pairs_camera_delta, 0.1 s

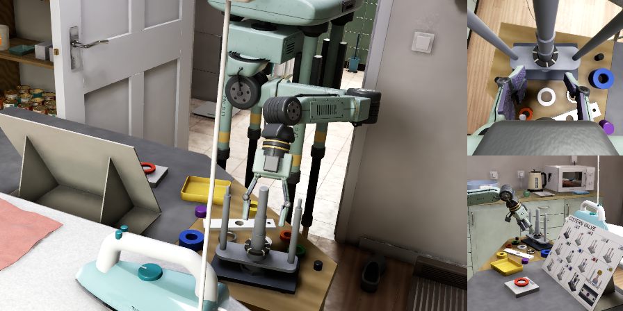R 69 138 1239, -18 98 -10, -97 -16 16, 70. Camera 760, 8 -90 -43

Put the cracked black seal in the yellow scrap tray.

position x=-3 y=+8 z=-11
